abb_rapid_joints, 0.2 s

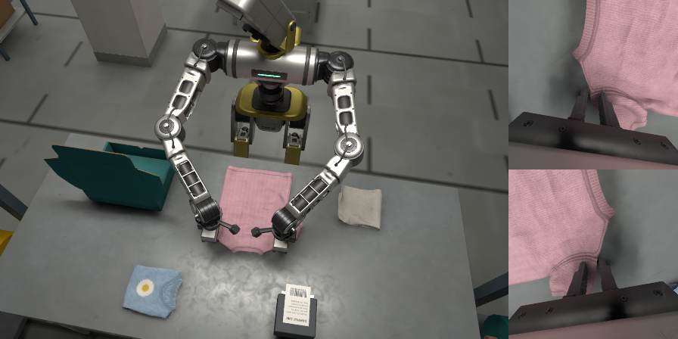R joints 74 17 -90 56 80 -78 -50, 551 -124 25, -2 0 -100, 100 0 -2, 22. L joints 80 14 -103 55 91 -73 -49, 551 106 25, -2 0 -100, -100 0 2, 21. Torso joints 427. Base. Camera 1004 83 1207, -53 -8 -84, -15 99 0
T_ROB_R: MoveAbsJ [73.8,17.1,-90.0,56.4,80.3,-78.2,-49.6], vmax, fine, tool0;
T_ROB_R: g_MoveTo 21.6;
T_ROB_L: MoveAbsJ [79.7,13.8,-102.8,54.7,91.3,-72.7,-48.6], vmax, fine, tool0;
T_ROB_L: g_MoveTo 20.7;
Set_torso [426.7];
Set_base [0.0,0.0,0.0];

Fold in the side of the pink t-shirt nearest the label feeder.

T_ROB_R: MoveAbsJ [73.8,18.4,-90.3,59.0,78.7,-76.7,-47.9], vmax, fine, tool0;
T_ROB_R: g_MoveTo 25.1;
T_ROB_L: MoveAbsJ [79.9,15.0,-103.1,57.2,89.8,-70.9,-46.8], vmax, fine, tool0;
T_ROB_L: g_MoveTo 24.2;
